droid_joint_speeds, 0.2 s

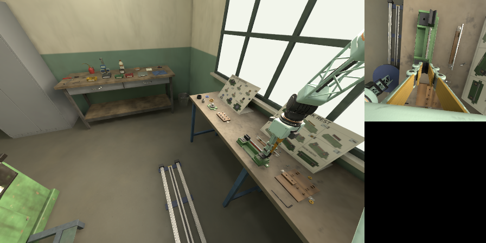R joints -1 36 112 0 33 -47, 737 16 105, 0 0 -100, 74 -67 0, 21. Torso joints 147. Base. Camera 55 252 728, 68 38 -63, 49 -87 0

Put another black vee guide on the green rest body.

[0.00, 0.00, 0.00, 0.00, 0.00, 0.00, 1.00, 0.000, 0.000, 0.000, 0.00]
